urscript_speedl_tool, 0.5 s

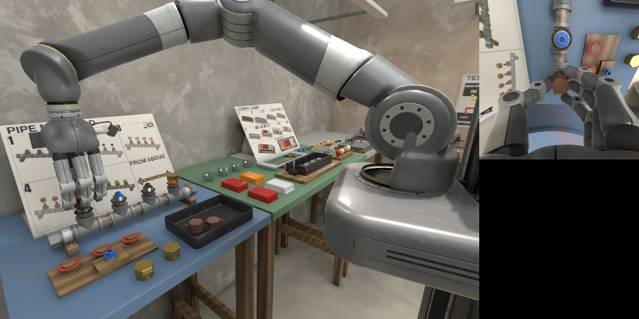R -366 230 523, 0 100 0, 72 0 -69, 28, tips 0 -24 175, 30 17 176, 0 28 179, -30 15 176. Base. Camera 1199, 0 27 96, 100 1 0

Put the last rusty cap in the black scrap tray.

speedl(in_tool([0.001, 0.000, -0.041, -0.01, 0.00, -0.03]), a=5)
rq_move(233)
set_thumb([0.000, 0.000, 0.000])
set_index([0.000, 0.000, 0.000])
set_middle([0.000, 0.000, 0.000])
set_ring([0.000, 0.000, 0.000])
set_base([0.000, 0.000, 0.000])
